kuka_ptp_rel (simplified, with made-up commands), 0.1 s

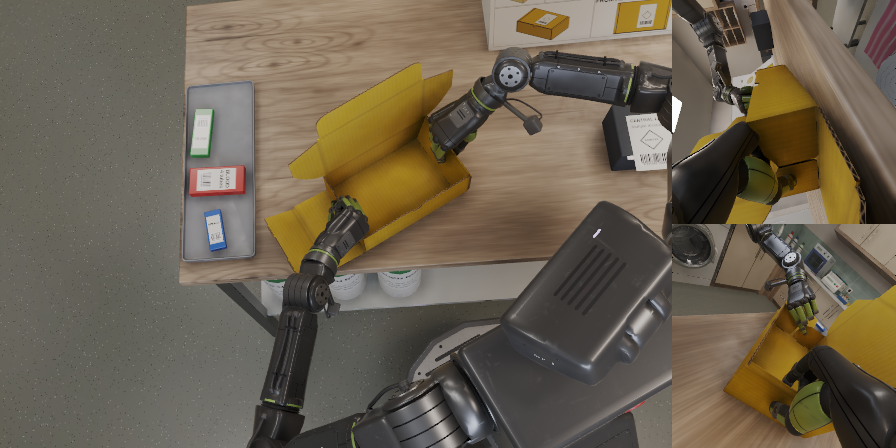R joints 70 43 -80 91 114 -56 -58, 465 -87 912, -1 17 -99, -3 99 17, 4, tips 16 31 124, 16 56 124, 7 45 63, -10 43 57, -22 42 52. L joints 12 51 -33 116 75 -22 -94, 483 141 910, 87 -19 -46, 14 98 -13, 0, tips 15 -36 124, 17 -51 125, 6 -45 65, -10 -42 58, -21 -41 53. Torso joints 436. Base. Camera 9 262 2179, 33 -7 -94, -47 -88 -10

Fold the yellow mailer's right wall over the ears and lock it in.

R: PTP_REL {A1 -1.25, A2 0.31, A3 1.15, A4 -0.56, A5 1.76, A6 0.02, A7 -2.09}
R: GRIP(0.3)
